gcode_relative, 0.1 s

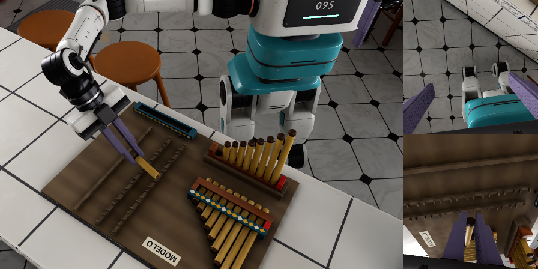R 404 -524 1002, 28 43 -86, -60 77 19, 14. L 289 97 1200, 0 0 -100, 0 -100 0, 128. Base. Camera 894 -470 1668, -62 14 -77, 17 98 4

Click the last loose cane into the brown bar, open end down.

T1 G91 G1 X-0.8 Y13.7 Z13.9 A5.0 B6.8 C-8.0 S0.2
